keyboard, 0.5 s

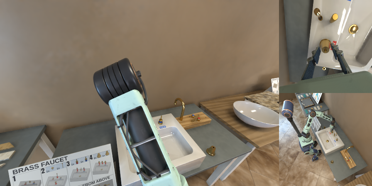R -29 559 524, -1 100 -1, 71 0 -71, 46. Base. Camera 763, 0 51 86, 100 0 0

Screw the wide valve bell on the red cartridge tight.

> r1 q59
